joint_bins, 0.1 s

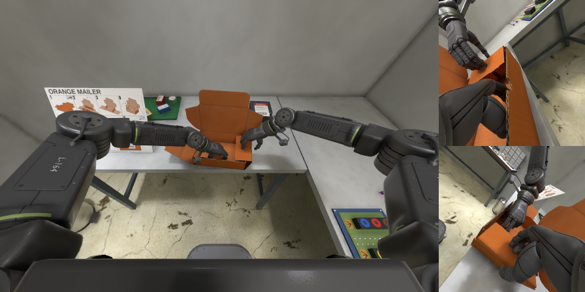R joints 78 45 -98 86 117 -46 -59, 525 -137 934, 1 4 -100, 13 99 4, 37, tips 13 15 104, 17 69 106, 4 61 104, -11 64 102, -23 66 92. L joints 83 24 -119 84 109 -23 -33, 501 9 864, 0 0 -100, -21 98 0, 44, tips 12 -11 104, 20 -70 105, 5 -65 105, -8 -33 55, -18 -33 50. Torso joints 785. Base. Head 0 52. Camera 123 1 1450, 62 0 -78, 0 -100 0

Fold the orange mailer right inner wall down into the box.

129 128 128 129 128 127 129 108 128 128 128 128 128 128 128 128 128 128 128 128 128 128 128 128 128 128 128 128 128 128 153 128 129 128 128 128 128 128 127 128 128 128 128 128 128 128 128 128 128 128 128 128
